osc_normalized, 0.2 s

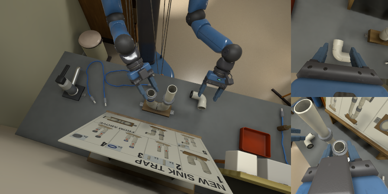R 600 -39 185, 65 42 -64, 55 -84 0, 49. L 592 254 87, 53 -25 -81, -34 -94 6, 69. Base. Camera 850 -79 767, -37 3 -93, 6 100 0

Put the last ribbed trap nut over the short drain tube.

[-0.003, -0.001, -0.040, 0.000, 0.000, 0.000, 0.12, 0.000, 0.000, 0.000, 0.000, 0.000, 0.000, -0.47, 0.000, 0.000, 0.000]
